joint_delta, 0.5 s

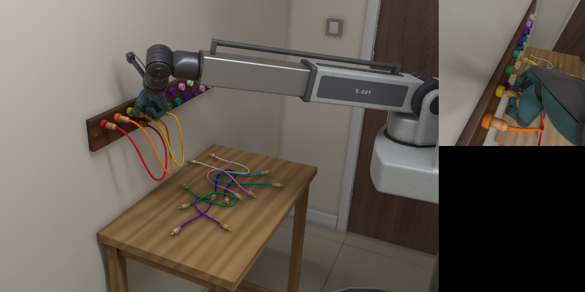R joints -33 99 263 -32 -89 140, 783 342 310, 55 25 -79, -5 -94 -33, 0, tips 14 37 104, 19 59 103, 7 32 70, -8 29 64, -17 31 56. Torso joints 703. Base. Camera 74 1376 784, 36 -83 -42, -91 -40 1

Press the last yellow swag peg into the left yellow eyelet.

R503499507501502497500t509530474i508471472m500500500r500500499l501500500 B500500500
